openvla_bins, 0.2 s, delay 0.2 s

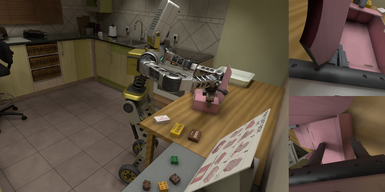R 427 35 1197, 19 59 79, -25 80 -54, 68. L 556 -16 1381, -31 77 -56, -95 -20 25, 3. Base. Camera 611, 7 -90 -44

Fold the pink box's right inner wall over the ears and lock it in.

129 132 132 88 133 129 143 128 128 128 128 128 128 1 128 128 128
